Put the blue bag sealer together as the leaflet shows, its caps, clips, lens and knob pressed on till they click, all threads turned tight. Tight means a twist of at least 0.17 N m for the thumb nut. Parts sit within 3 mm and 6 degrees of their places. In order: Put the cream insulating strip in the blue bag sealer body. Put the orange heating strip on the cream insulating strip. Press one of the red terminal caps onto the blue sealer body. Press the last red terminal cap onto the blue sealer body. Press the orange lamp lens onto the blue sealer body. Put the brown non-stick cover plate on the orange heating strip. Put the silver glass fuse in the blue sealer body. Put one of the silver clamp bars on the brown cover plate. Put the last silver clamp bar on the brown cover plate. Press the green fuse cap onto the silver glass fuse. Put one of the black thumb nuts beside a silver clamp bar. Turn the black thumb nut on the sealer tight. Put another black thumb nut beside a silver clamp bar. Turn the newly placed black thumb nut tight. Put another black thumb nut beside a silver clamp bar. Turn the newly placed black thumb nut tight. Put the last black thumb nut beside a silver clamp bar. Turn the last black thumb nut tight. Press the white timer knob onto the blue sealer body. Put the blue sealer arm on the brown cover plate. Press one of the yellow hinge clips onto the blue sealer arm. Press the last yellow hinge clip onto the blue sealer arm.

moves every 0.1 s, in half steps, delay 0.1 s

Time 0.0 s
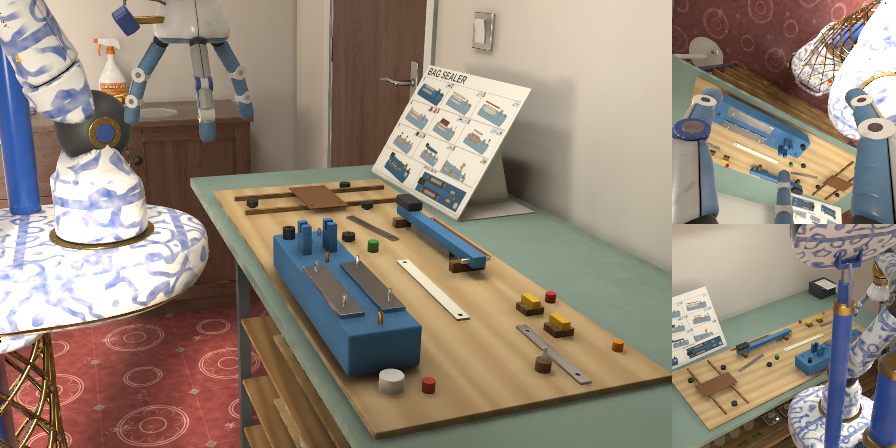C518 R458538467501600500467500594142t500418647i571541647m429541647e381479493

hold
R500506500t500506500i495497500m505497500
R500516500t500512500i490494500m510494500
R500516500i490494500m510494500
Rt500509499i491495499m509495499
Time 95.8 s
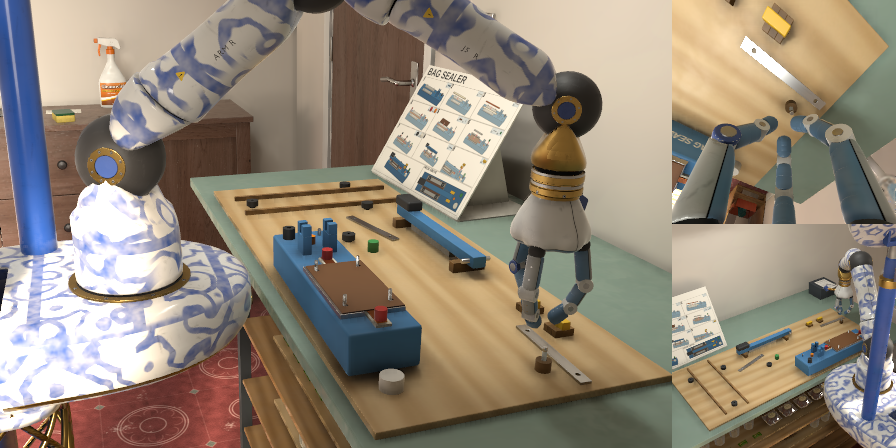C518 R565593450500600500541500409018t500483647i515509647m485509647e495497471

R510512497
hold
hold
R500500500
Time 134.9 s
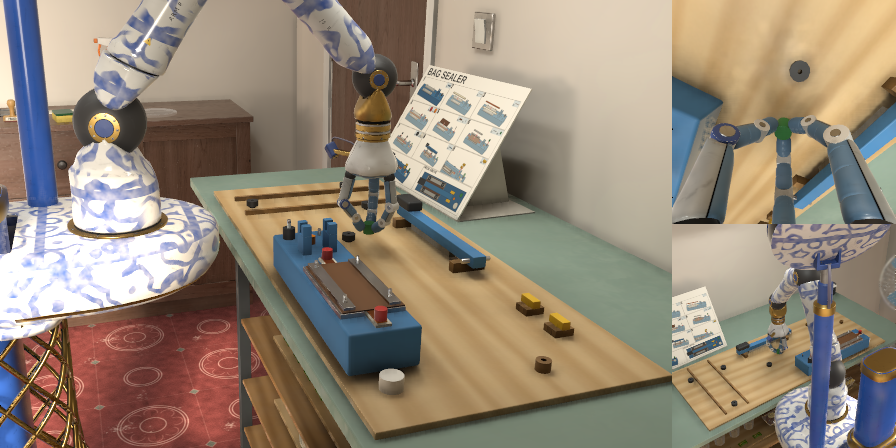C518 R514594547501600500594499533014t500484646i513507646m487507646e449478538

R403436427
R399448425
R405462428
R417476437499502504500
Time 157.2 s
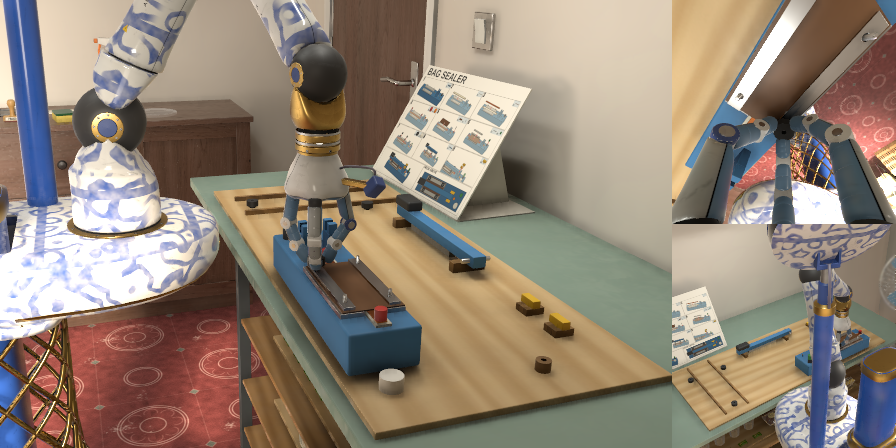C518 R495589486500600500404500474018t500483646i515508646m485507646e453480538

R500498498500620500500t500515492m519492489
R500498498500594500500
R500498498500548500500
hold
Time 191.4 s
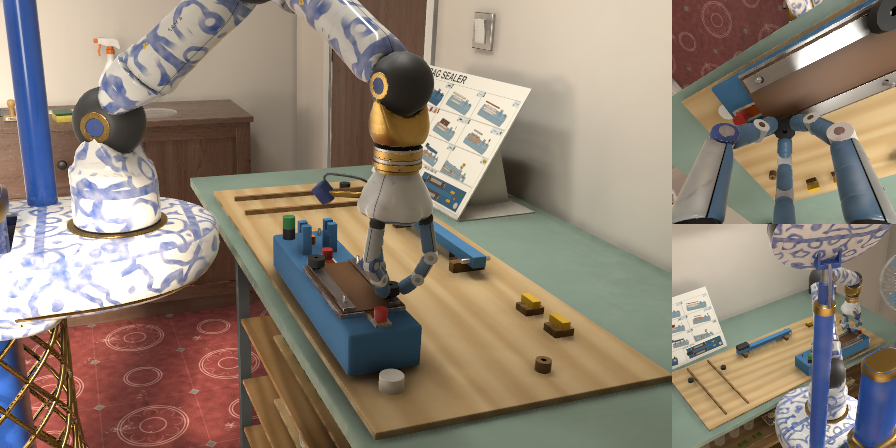C518 R519589462500600500576500565018t500483645i516507645m486509646e473496522

R502498500500618500500
R502498500498620500500
R502498500498620500500e522522525
R502500500500620500500
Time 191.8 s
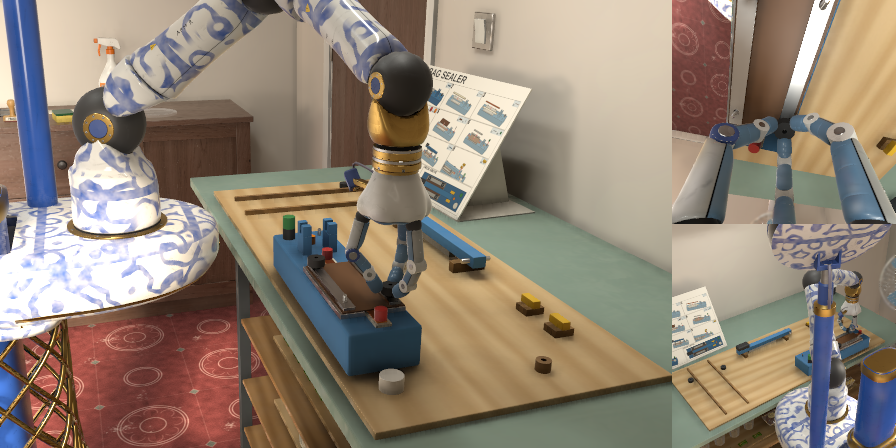C518 R519589462500600500599500485018t500483646i516507645m486509646e477500527

R502498500500620500500i480494490m517487489
R502498500500620500500e521524521
R502500500498620500500
R500498498498618500500
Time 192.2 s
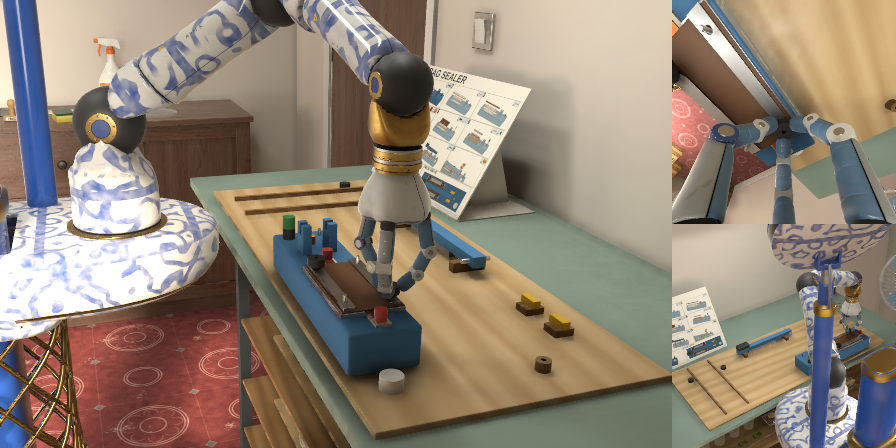C518 R519589462500600500553500415018t500483646i515508645m485508646e481505532

R500498498500618500500e518528516
R500500498500620500500i482493490m520489488
R500500498498620500500
R500498498498620500500e516528514
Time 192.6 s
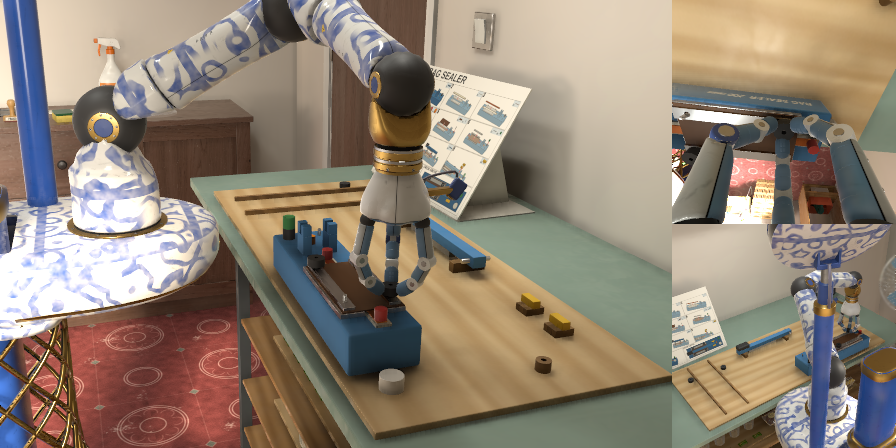C518 R519589462500600500471500404018t500483646i514509645m484507646e485511535

R500498498500620500500
R500498498500620500500
R500500498498620500500e514530510
R500500500498618500500
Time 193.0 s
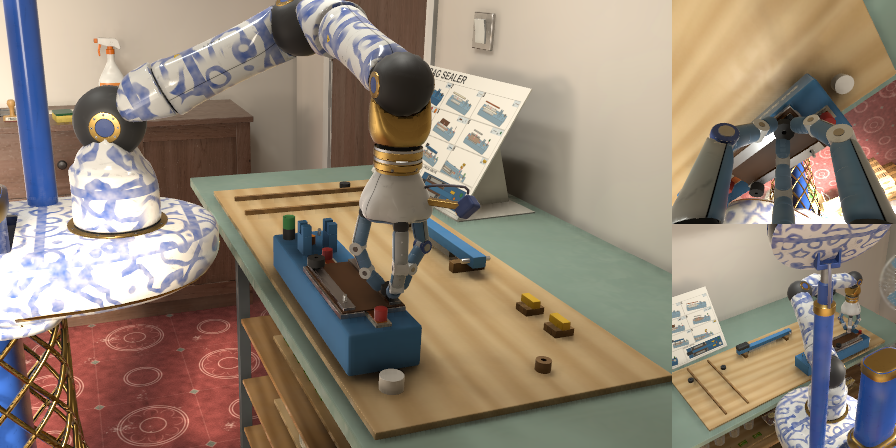C518 R519589462500600500409500460018t500483646i514509645m484507646e488517537

R500498500500620500500i483491490m520490488e513530508
R498498500500612500500
R500498500500572500500
R500498500500528500500
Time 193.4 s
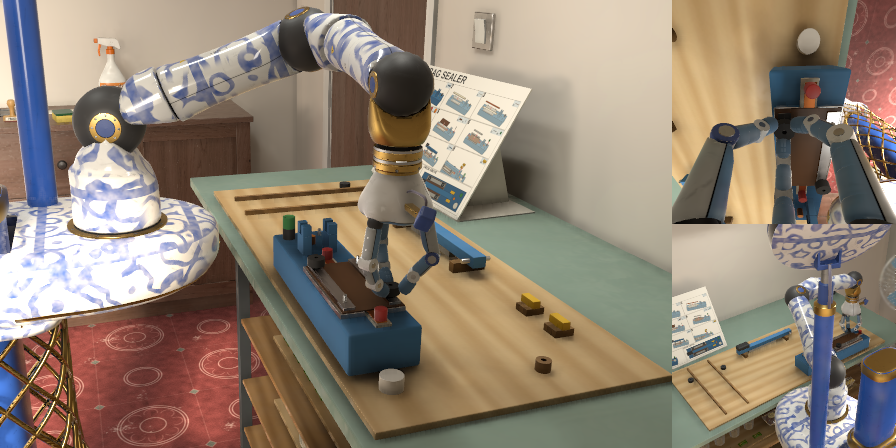C518 R519589462500600500407500538018t500483645i515508645m485508646e490521538

Rt500511495i485494492m517490490
Rt500509496i487496494m514491492
Rt500507497i490497496m511493495
Rt500503499i496498499m504498499
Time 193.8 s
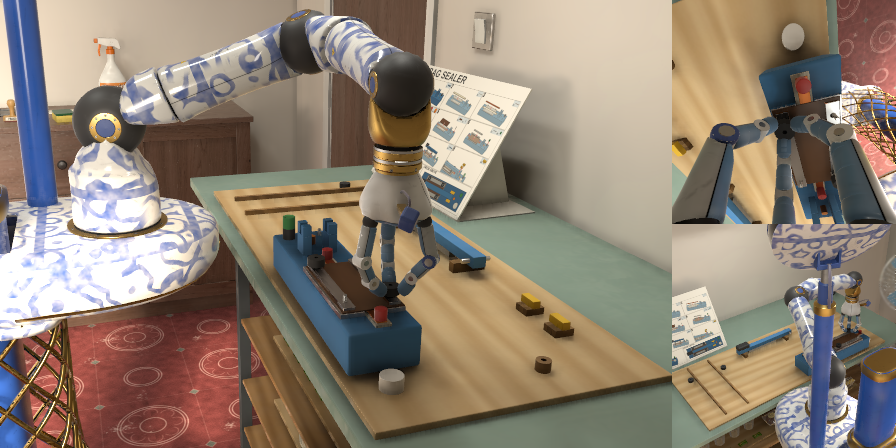C518 R519589462500600500409500543018t500483646i515509646m485508646e490521538

Rt500500499i500499500m500501500
Rt500499500i501500500m499501500
Rt500498499i501501499m499501499
Rt500498500i502501499m498501499
Rt500497499
Rt500499500m498501500
R500500500500494500500t500498500i501501500m498501500
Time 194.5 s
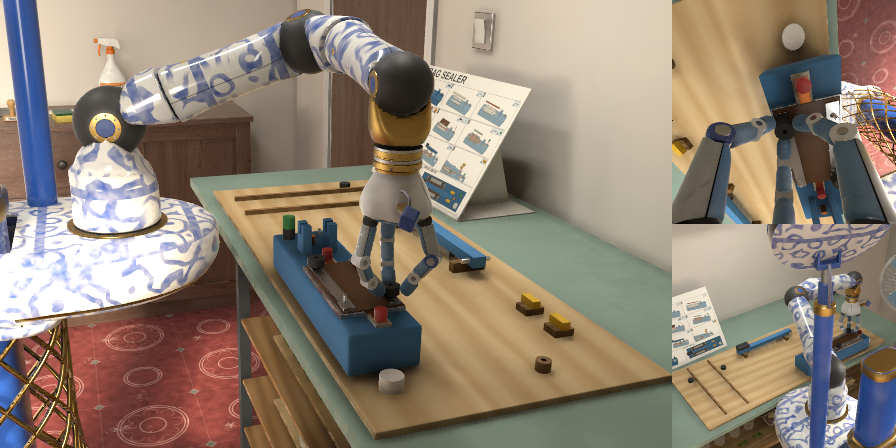C518 R519589462500600500409500542025t500479645i518510646m482510646e490521538

R500500500500454500500t500498501i501501501
R498500500500408500500i502501501e494484497
R498498498500384500500
R500500500500380500500
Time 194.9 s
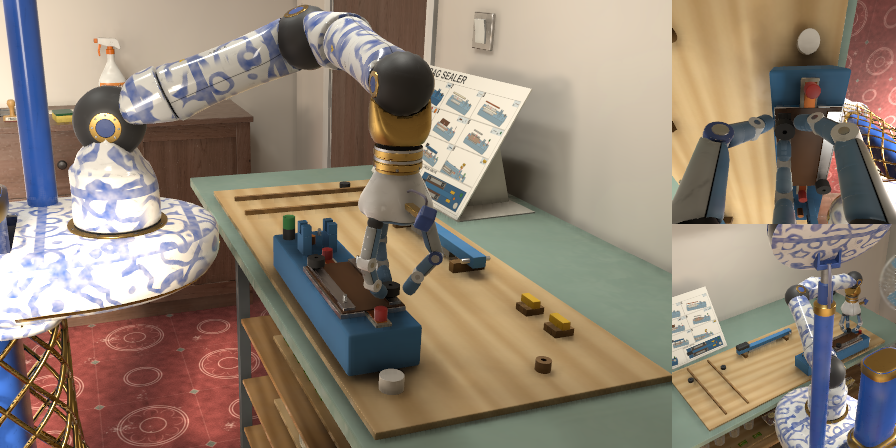C518 R519589462500600500400500501029t500478646i520511646m480511646e488518537

R500498500500380500500e487474492
R500498500500380500500i500501500
R500500500500382500500
R500500500502382500500e486474488
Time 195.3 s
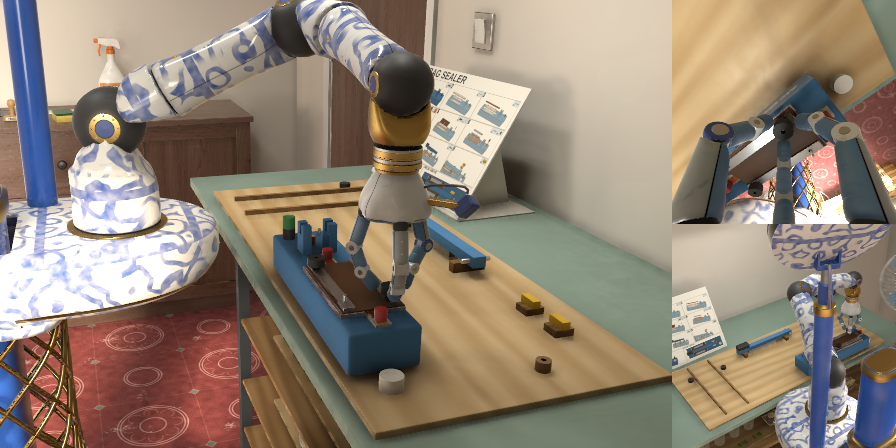C518 R519589462500600500434500425029t500477646i520511646m480511646e485512535

R500498500502380500500
R500498500500380500500
R500500500500380500500e484474486
R500500500500380500500
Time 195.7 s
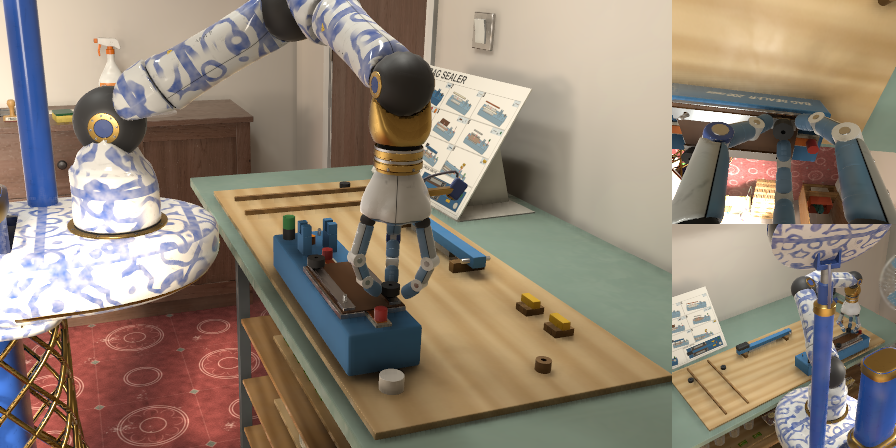C518 R519589462500600500514500401030t500477646i520512646m480511646e482507532

R500500500502382500500
R498498500502382500500e483478480
R500498500500380500500
R500500500500382500500
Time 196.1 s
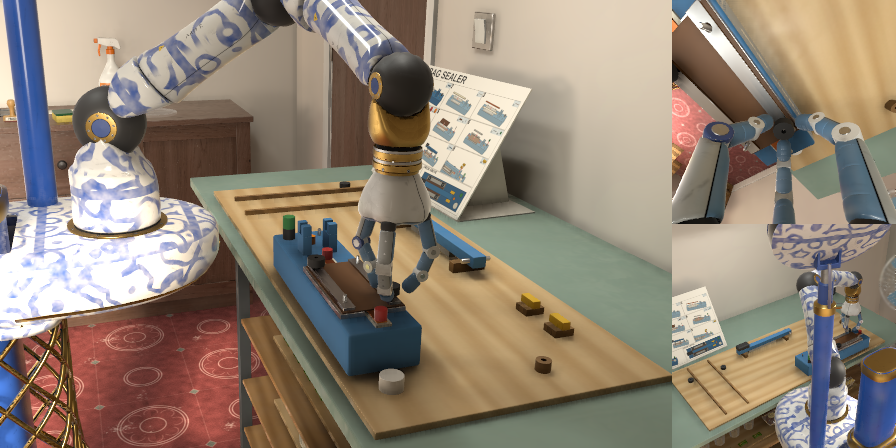C518 R519589462500600500584500446030t500477646i520512646m480511646e478502528

R500500500502380500500
R500498500502380500500e483482478
R500498500500380500500
R500500500500380500500
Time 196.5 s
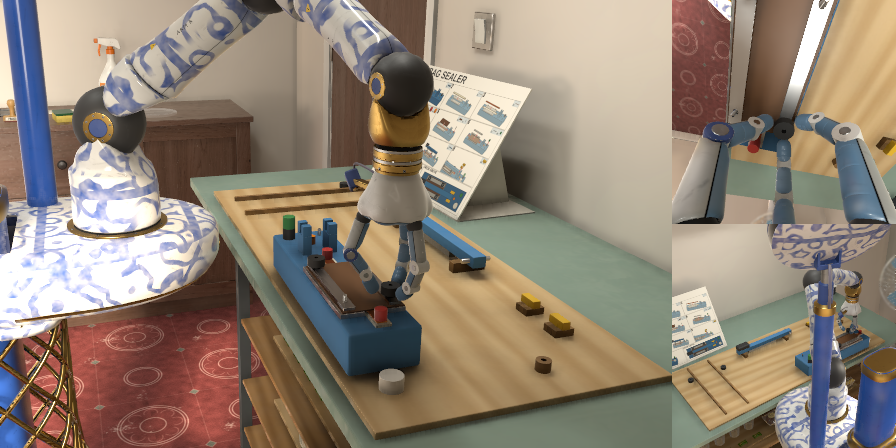C518 R519589462500600500596500529030t500477646i520512646m480511646e474497524

R500500500500382500500
R500498500500382500500e481486478
R500498500502382500500
R500498500502380500500t500502500i498498500m502499500
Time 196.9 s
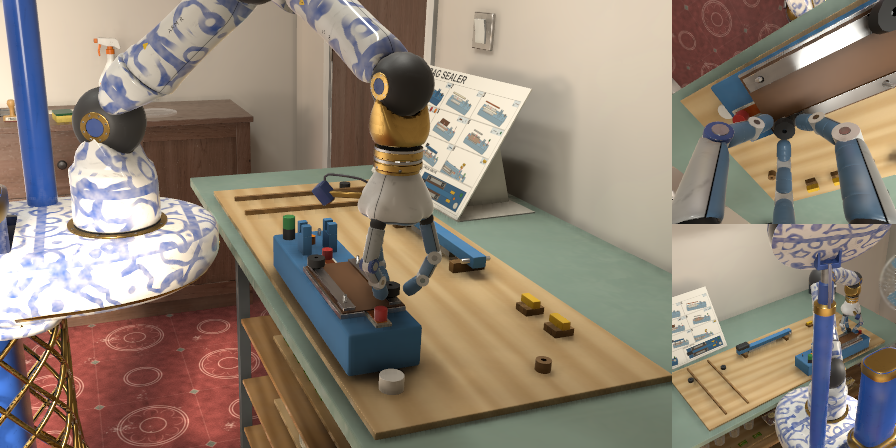C518 R519589462500600500542500591030t500477646i520512646m480511646e470494518

R500500500500380500500t500504500i496497500m503498500e483490480
R500500500500388498500
R500500500500428498500t500504500i496498500m504498500
R498500500500472500500t500504501i500501500
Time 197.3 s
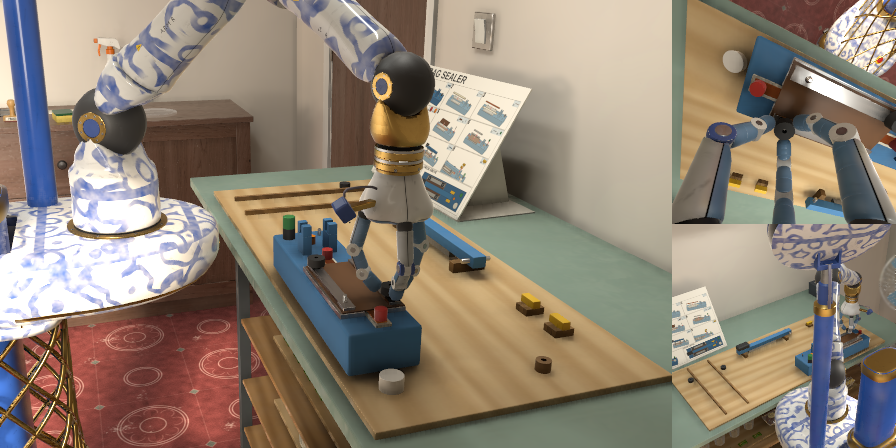C518 R519589462500600500463500593023t500481646i518510647m483510646e466492514

R500500502i501500500m501500501
Rt500502499i495497498m504498498
Rt500508495i487492494m511494494
R498500500500508500500t500514492i480488489m518490489
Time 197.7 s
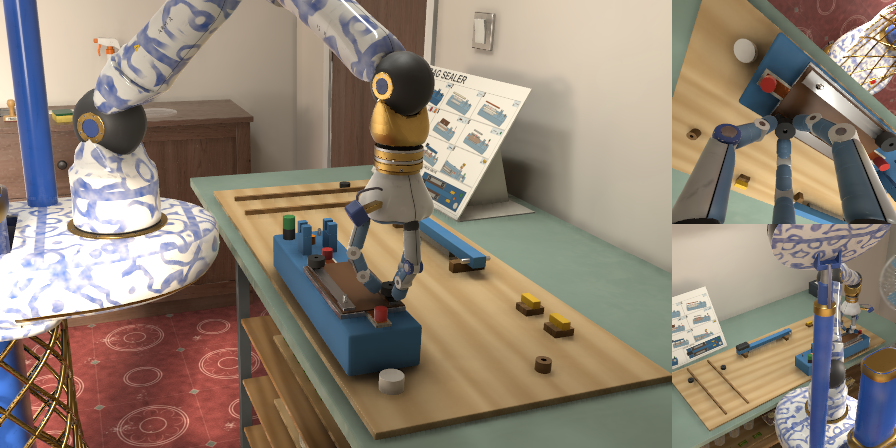C518 R519589462500600500458500591021t500482647i517510647m484509646e467492514

R500500500500548500500t500513493i483490491m516491491
R500498500500592500500t500510495i486493493m513493493
R500498500500614500500t500511495e520510526
R500498500500618500500t500512494i483492491m515491492
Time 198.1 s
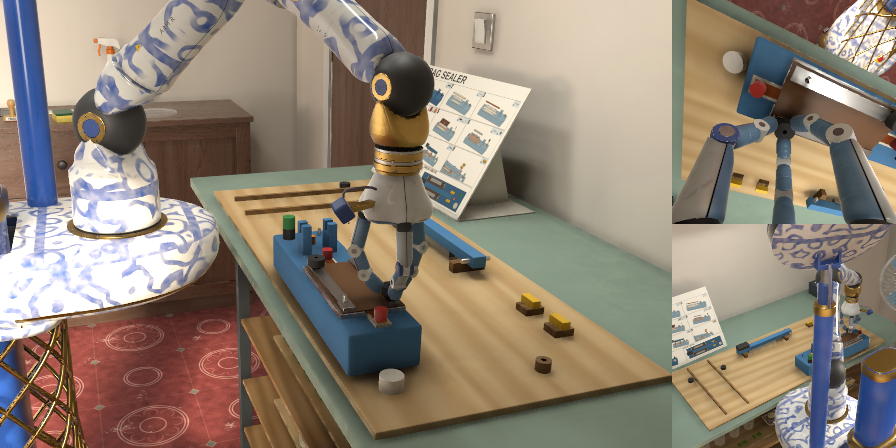C518 R519589462500600500500500600018t500483646i516508646m485508646e469494517

R500498500498620500500t500514493i481491489m517490490
R500498500498620500500t500515492i480490488
R500498502500620500500e522518527
R500498500500620500500i481490489
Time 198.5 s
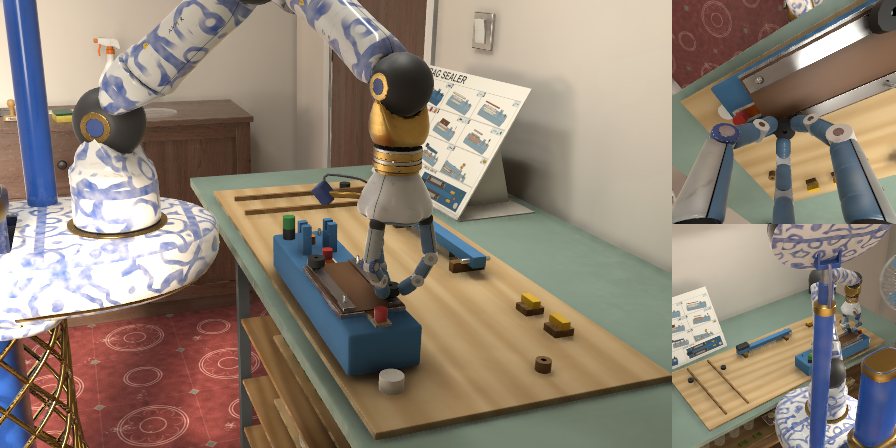C518 R519589462500600500576500565018t500483646i515508646m485507645e473497522

R502498500500618500500
R502498500498618500500
R502498500498620500500e522522525
R502498500500620500500
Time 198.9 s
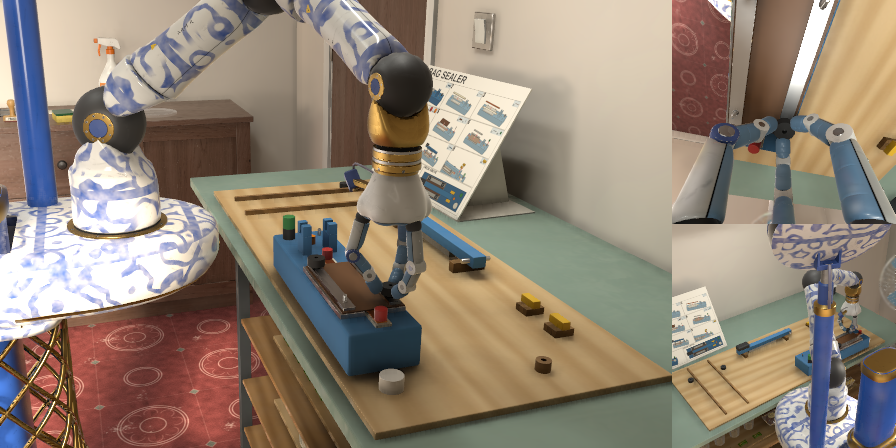C518 R519589462500600500599500486018t500483646i515508646m485507645e477501527

R502498500500620500500
R502498500500620500500e521526521
R502498500498620500500
R502498500498620500500
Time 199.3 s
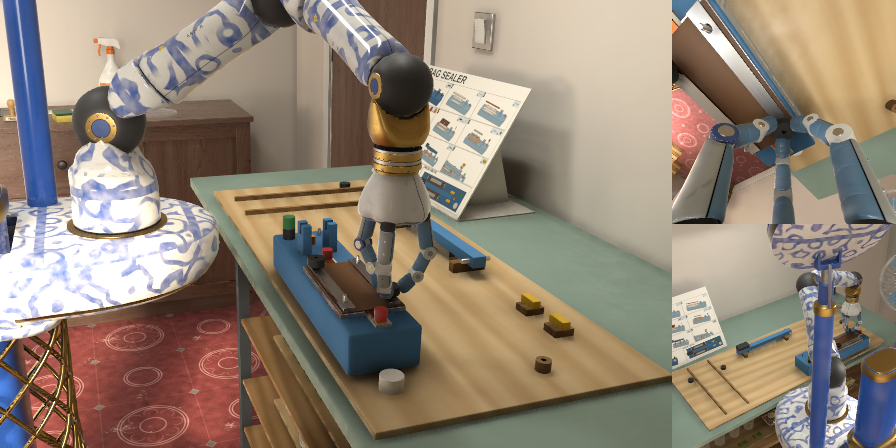C518 R519589462500600500553500415018t500483646i515508646m485507646e481506532

R500498498500618500500
R500498498500618500500e518530516
R500498498498620500500
R500498498498620500500
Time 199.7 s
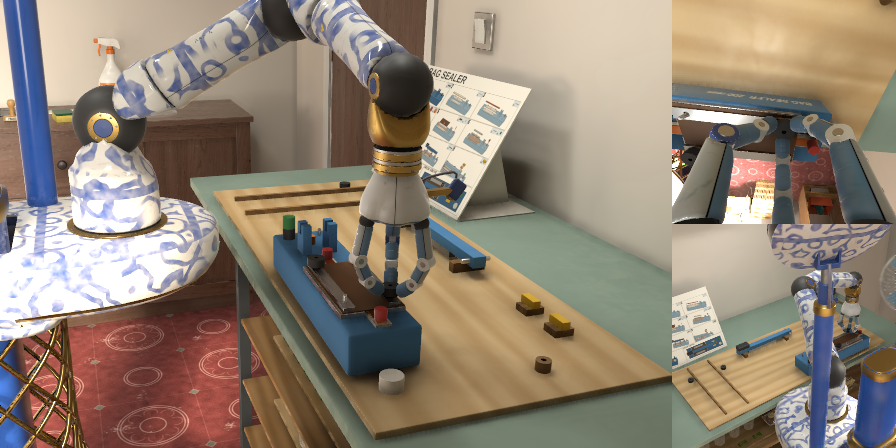C518 R519589462500600500471500404018t500483646i515508646m484507646e485511535

R500498498500620500500e516528510
R500498498500620500500
R500498498500620500500
R500498498500620500500i483489490m519491489e513530508
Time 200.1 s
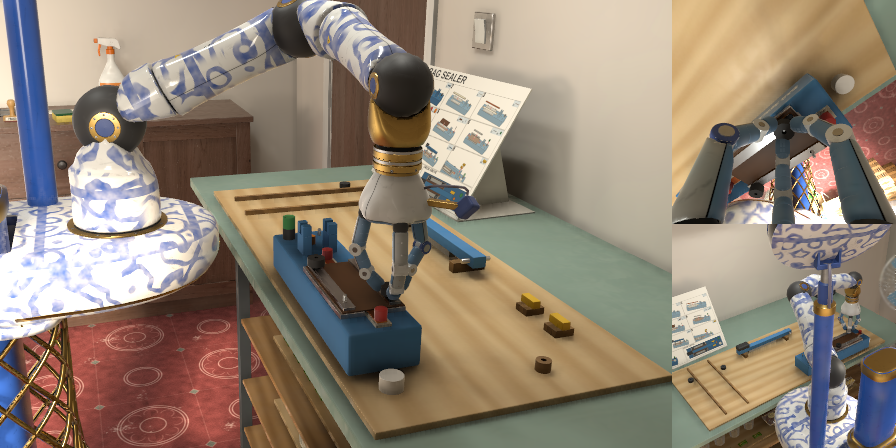C518 R519589462500600500409500459018t500483646i514508646m484507646e488517537

R500498498498620502500
R500498500498612502500
R500498500500572500500
R500498498500528500500
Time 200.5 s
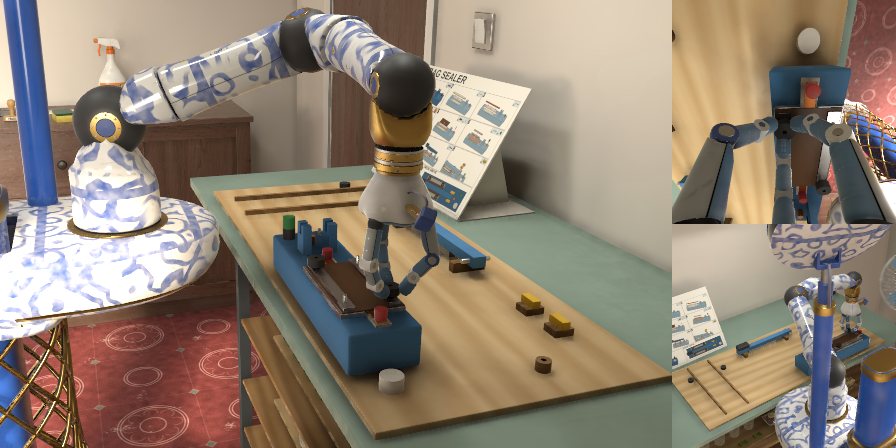C518 R519589462500600500407500538018t500483646i515508646m485508646e490521538

R500498498500506500500t500513494i484491491m515491491
Rt500511495i486493493m513492493
Rt500512494i484491491m515490491
Rt500510495i487493493m512492493
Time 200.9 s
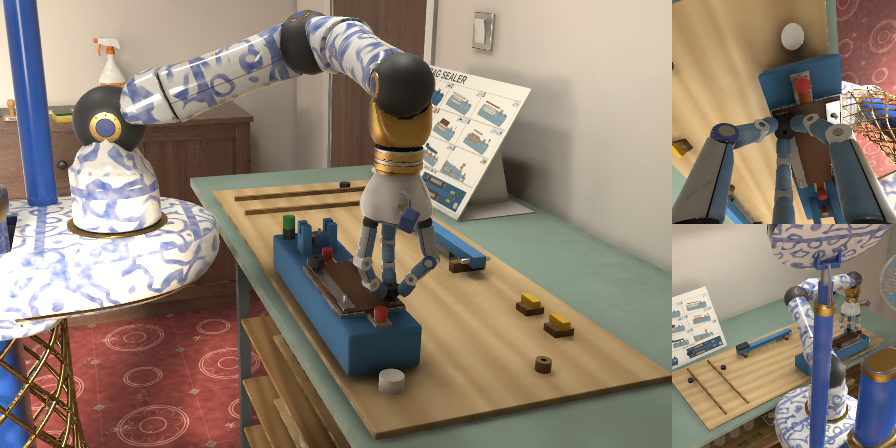C518 R519589462500600500410500543018t500483646i515508646m485508646e490522538

Rt500504498i496497498m505498498
Rt500499500i501500500m500501500
Rt500499500i501500500m499501500
Rt500498500i502500500m499501500
Rt500498500i502501500m499501500
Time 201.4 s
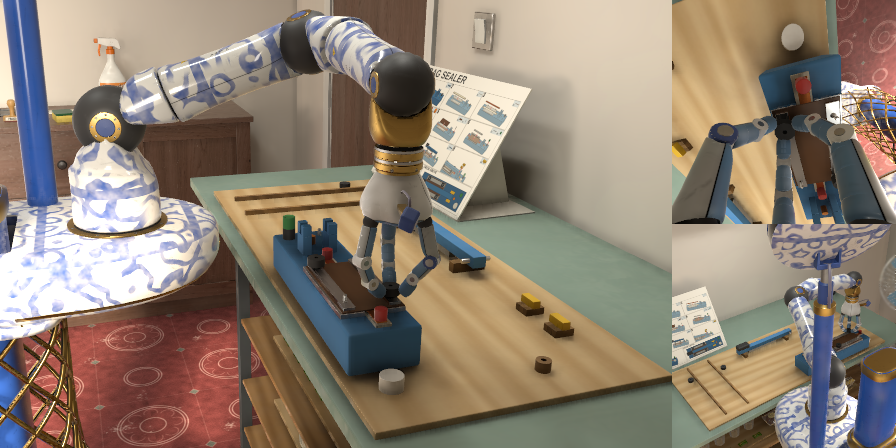C518 R519589462500600500410500543023t500481646i517509647m482510647e490521538

Rt500497500i503501500m498501500
Rt500498500m498501499
hold
Rt500499500i501501500m499501500
R498500500500492500500t500498501
R498500500500454500500e498496500
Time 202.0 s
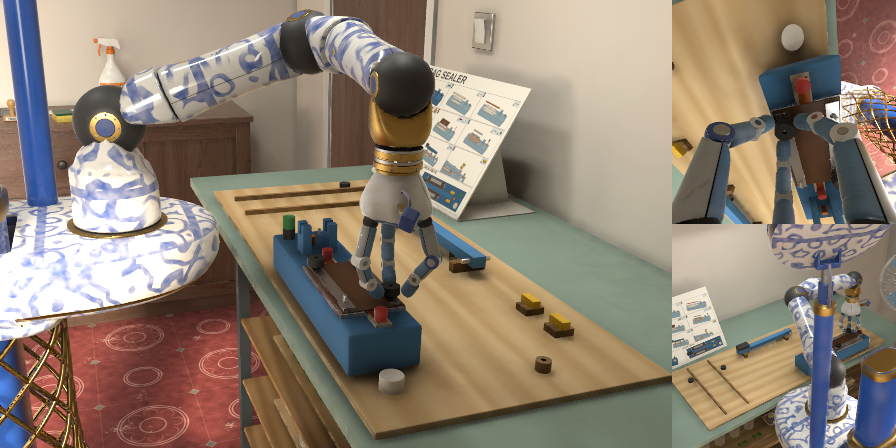C518 R519589462500600500409500543028t500478646i520511647m480511646e490521538

R500500500500412500500
R500498500500390500500
R500498500502384500500e487474494
R500498500502384500500
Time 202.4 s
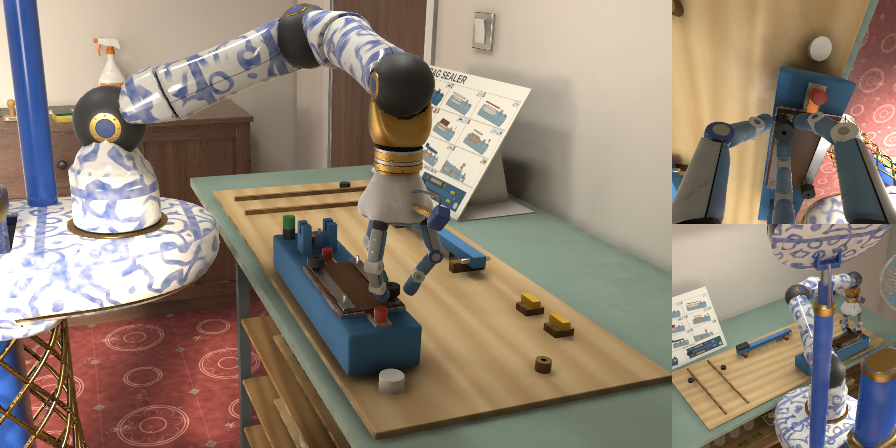C518 R519589462500600500402500482030t500477647i520511647m480511646e488517537

R500500500500386500500e489476491
R500500500500386500500
R500500502502386500500e486476490
R500498500502384500500
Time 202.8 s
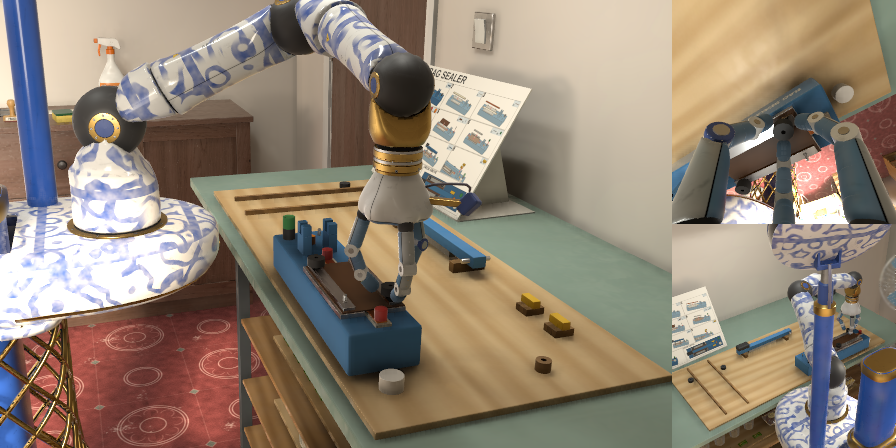C518 R519589462500600500446500416030t500477647i520511647m480511646e485512535

R500498500500384500500
R500498500500384500500e484474486
R500500500502386500500
R500500500502386500500e486478484
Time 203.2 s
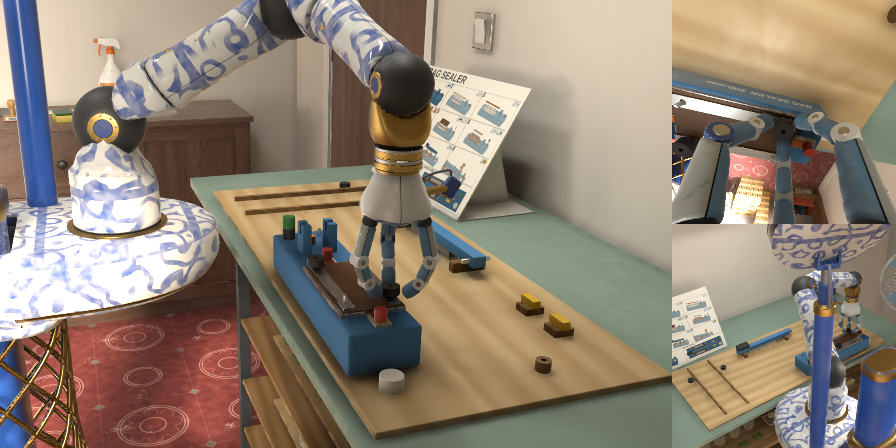C518 R519589462500600500526500404030t500477647i520511647m480511646e482506532

R500498500502386500500
R500500500500384500500
R500500500500386500500
R500498500500386500500e481480482
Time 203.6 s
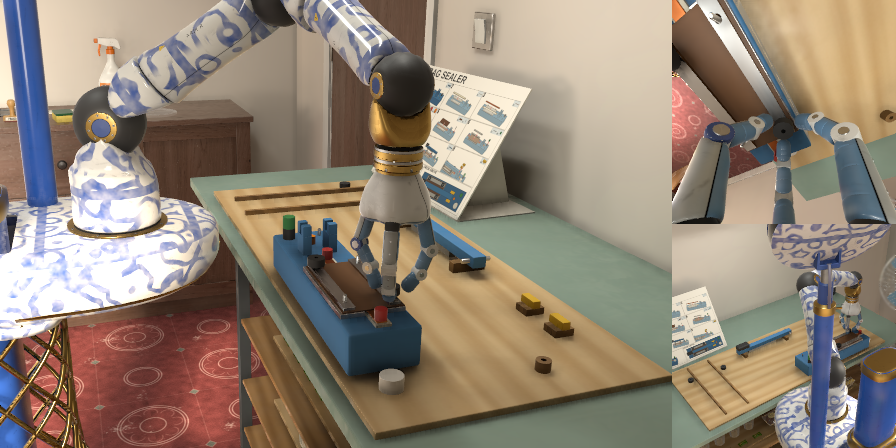C518 R519589462500600500589500454030t500477647i520511647m480511646e478501528

R500498500502384500500
R500500502502386500500
R500500500502386500500e483484480
R500500500500386500500
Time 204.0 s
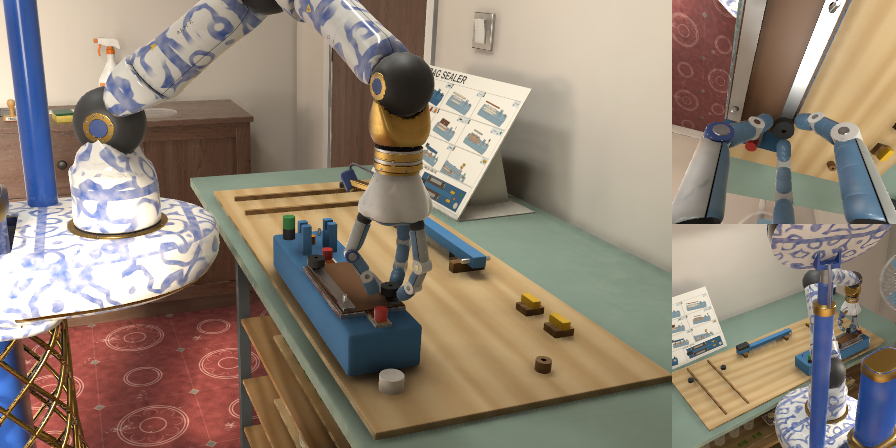C518 R519589462500600500594500534030t500477647i520511647m480511646e474497523

R500500500500386500500
R498498500500386500500
R498498500502384500500t500504500i497499500m502499501e483488480
R500498500502386500500t500506500i495497500m504498501
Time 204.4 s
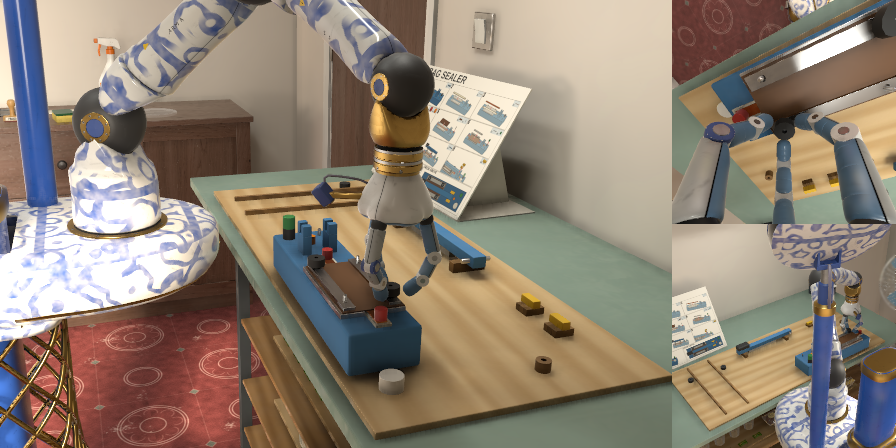C518 R519589462500600500539500592030t500477647i520511647m480511646e470494519

R502500500500394500500m504498500
R500500500500432498500t500506500i495497500m505497500
R500500500500472498500t500501499i499499499m506497499
Rt500502499i498498499m502499499
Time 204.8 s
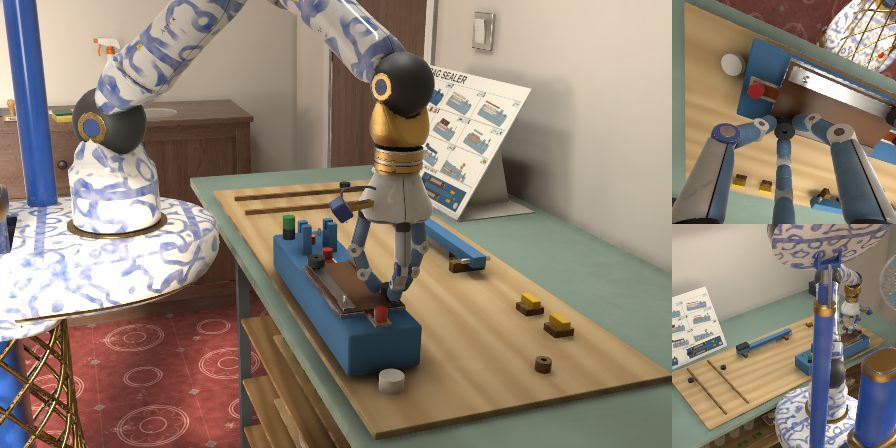C518 R519589462500600500479500598021t500482648i516510648m483509647e468493516

Rt500508496i490494495m509495495
Rt500513494i484490491m514492491
R500500500500508500500t500513494i483490491m515492492
R500498500500546500500
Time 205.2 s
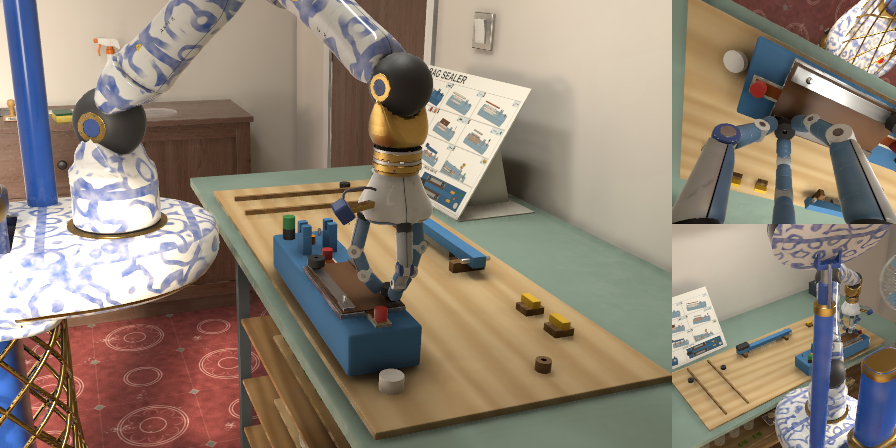C518 R519589462500600500480500598018t500483646i516509647m485508646e468493516

R500498500500588500500
R500498500500610500500t500513494i483492491m515491491e520512526
R500498502500614500500t500514493i481491489m517489490
R500498502500616502500t500516492i479490488m518488488
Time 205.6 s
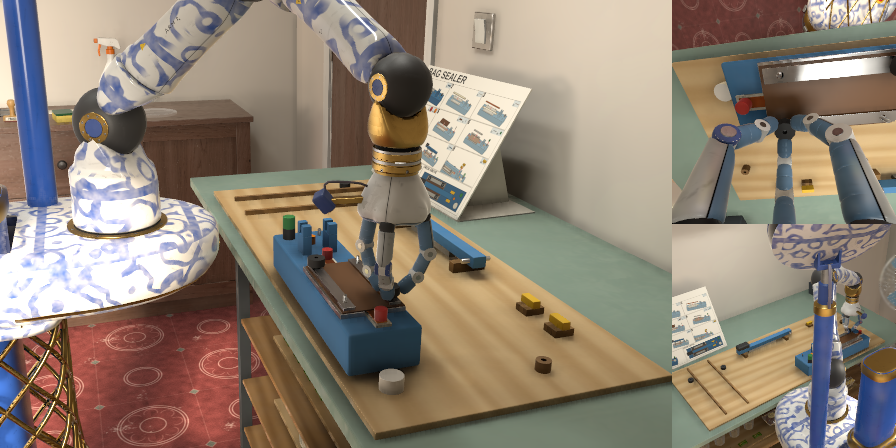C518 R519589462500600500548500588018t500484646i516508647m486509646e471495520

R500498500500616500500i478490487m519487488
R502498500498616500500e522518525
R502498500498616500500
R502498500500616500500
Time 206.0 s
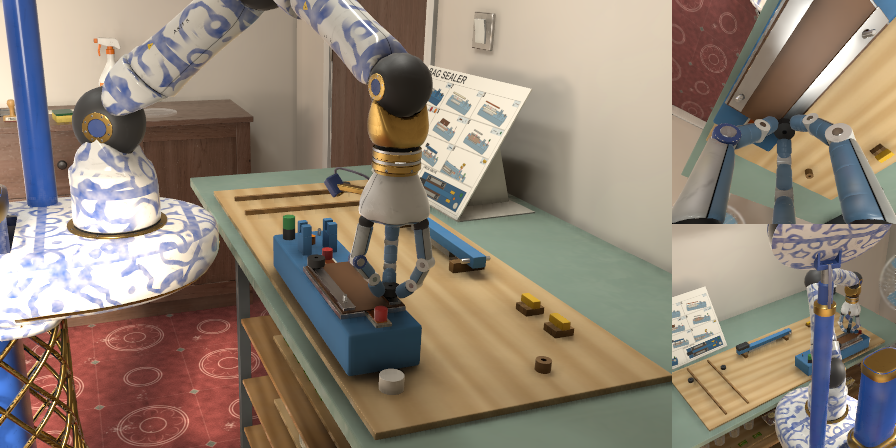C518 R519589462500600500597500524018t500483646i516507646m486508646e475498525

R502498500500614500500i477492487e519520522
R502498500500614500500
R502498500498614500500
R502498498500614500500e519524520
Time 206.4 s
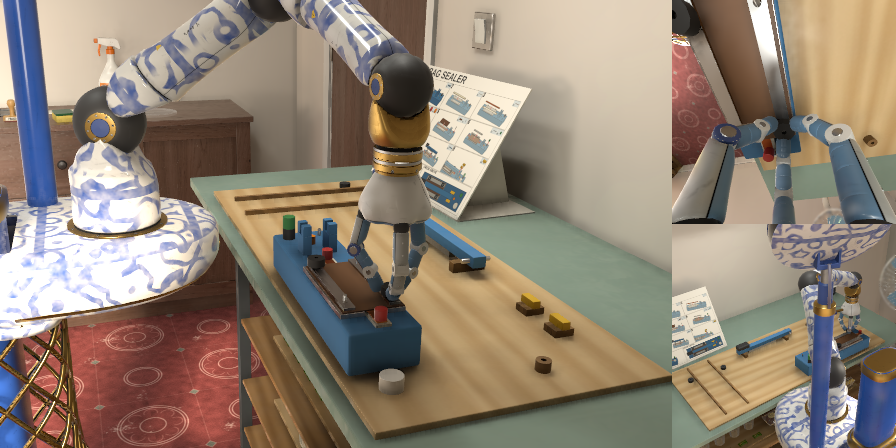C518 R519589462500600500583500444018t500483647i515508646m485508646e479502529

R502498498500614500500
R500498498498616500500
R500498498498616500500t500517491i479491488e517526520
R500498498498616500500
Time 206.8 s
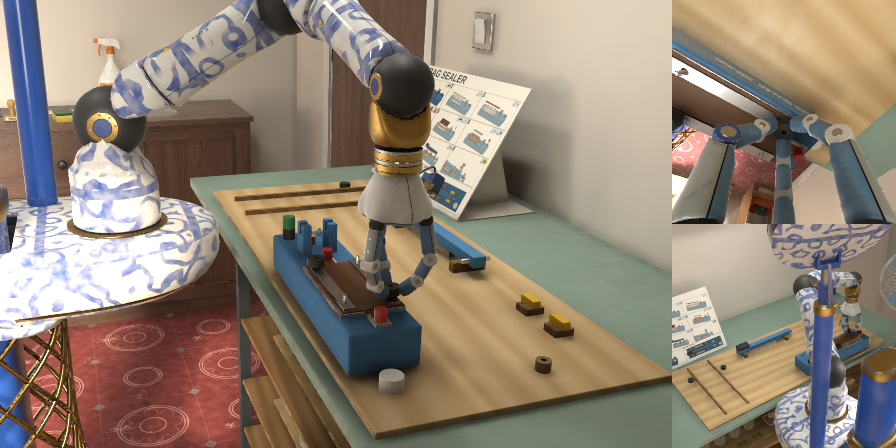C518 R519589462500600500516500401018t500484646i515508646m485508646e483508533

R500498498500614500500
R500498498500614500500e516528512
R500498498498616500500t500514493i481494490m517488489
R500498498498616500500t500516492i479494489m518487488
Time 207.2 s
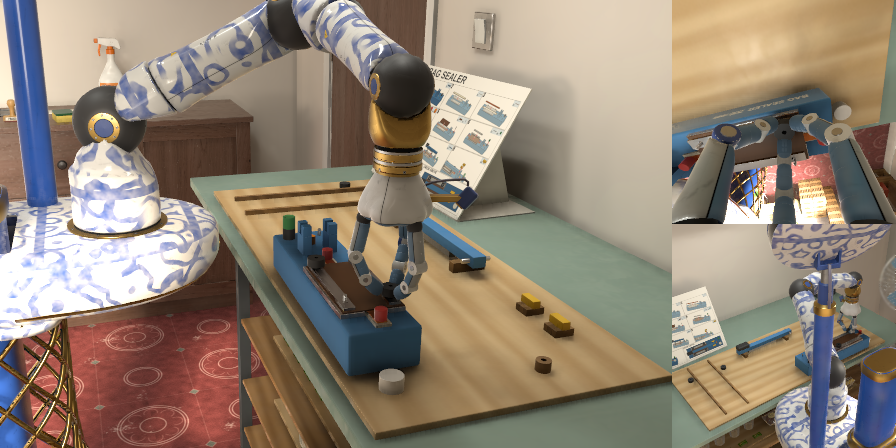C518 R519589462500600500438500421018t500484646i516506646m486510647e486514536

R500498498498616500500i477494488m519485487e514528510
R500498498500616500500m518483487
R500498498500616500500i476496488m517482487
R498498498500616500500i475498488m516480487e511526509
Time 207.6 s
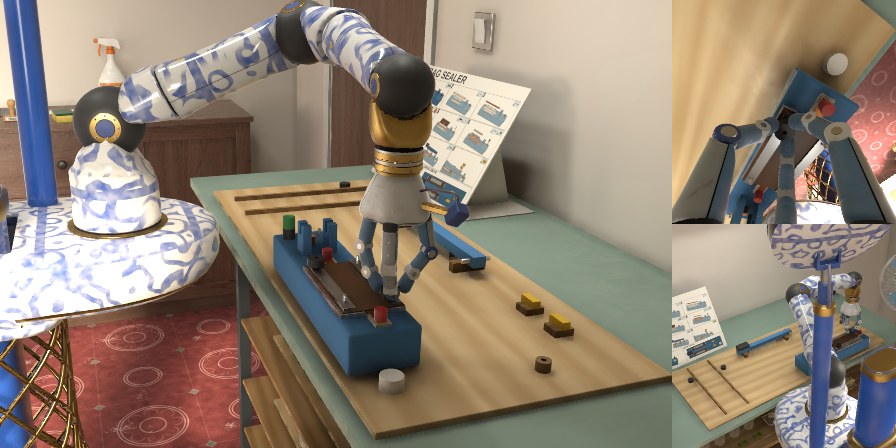C518 R519589462500600501400500492018t500484646i517505646m487513646e488518537

R498498500498610500500i474499488m515478487
R498498500498572500500
R498498498500530500500m512474487
Ri477501489m511473487
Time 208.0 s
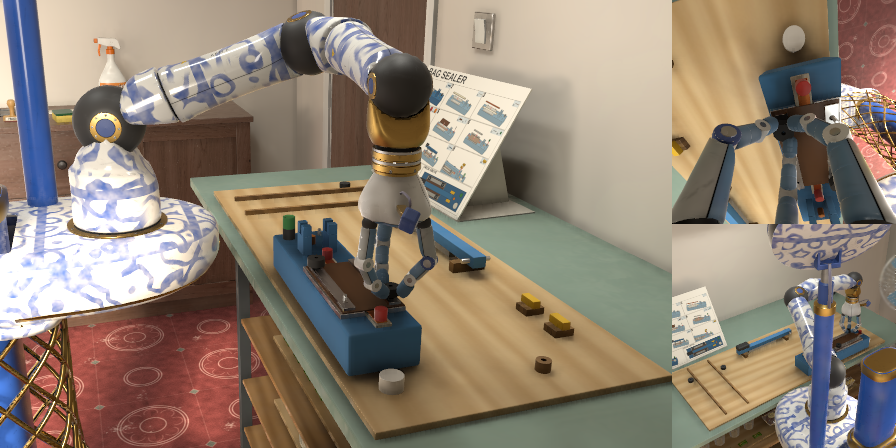C518 R519589462500600500410501543017t500484646i514504646m489515646e490522538

Rm511472486
Rt500513494i484498492m511479489
R503498504t500504498i494500498m504494497
Rt500499500i501500500m500501500
Rt500499500i501501500m499500500
Rt500498500i501501500m498500500
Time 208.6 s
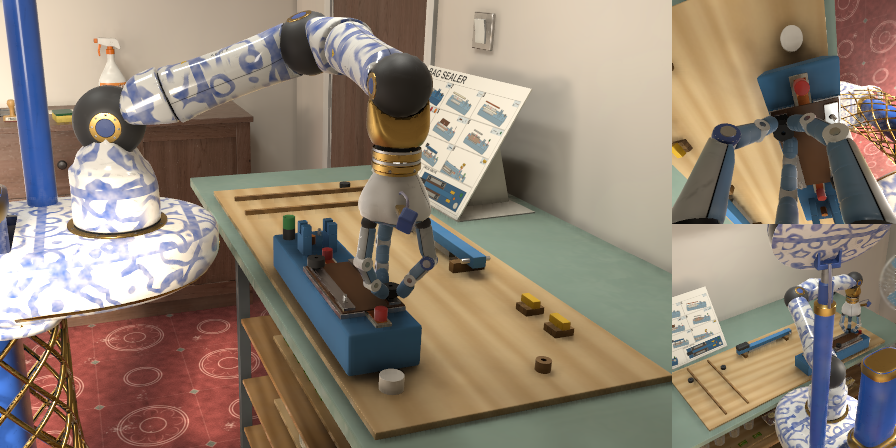C518 R519589462500600500410500543020t500483647i516505647m489517646e490522538

Rt500498500i500501499m497500500
Rt500494500i504504499m494500500
Ri504506499m493498500
Ri504508500m494497500
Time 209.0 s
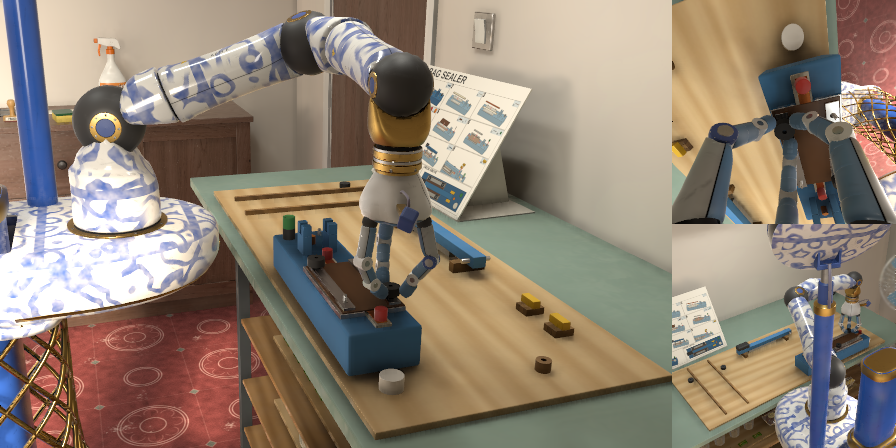C518 R519589462500600500410500543027t500478647i519507646m485517646e490522539

Ri502504501m496496500
hold
hold
hold
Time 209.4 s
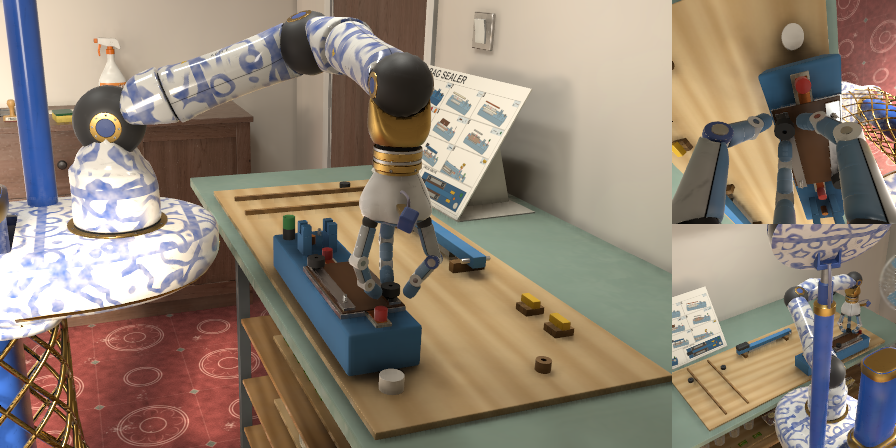C518 R519589462500600500410500543032t500476647i521512647m479513646e490522538

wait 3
R500480502500498500500t500499500i501501500m499500500
R499462510500494500500
R500454540500474500500e487474534
R498458573500452500500e477468564
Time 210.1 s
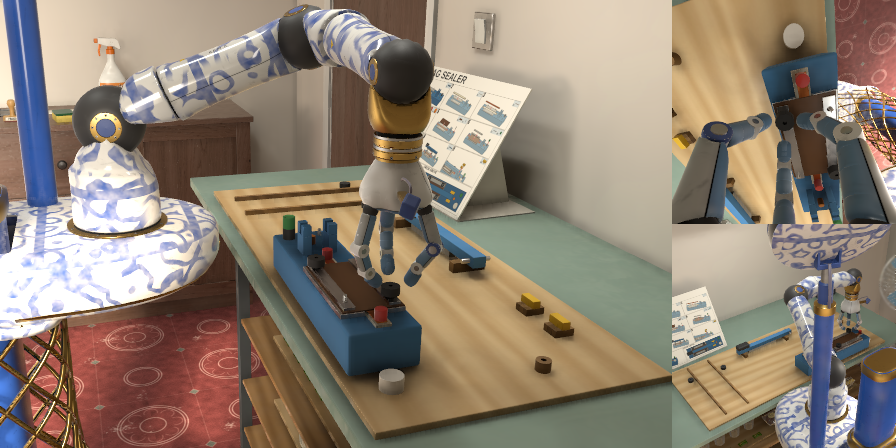C518 R519583465500600500407500536034t500475647i522513647m479513647e488518541

R499468607500432500500e466462590
R497482626500418502500
R499494637500410502500
R499500639500410502500
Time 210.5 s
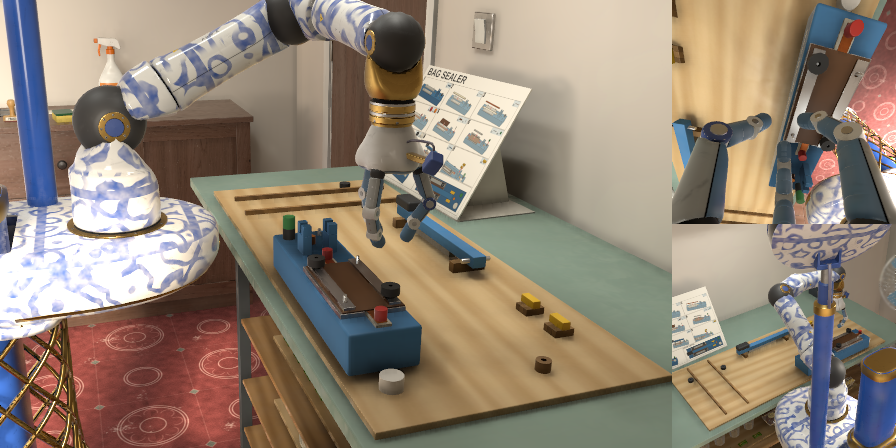C518 R519579490501600499402501481034t500475647i522513647m478513647e479510562

R499504639500410502500e434472588
R499508639502410502500e432476580
R499510637502410502500e431476568
R497512636502412502500e429476556
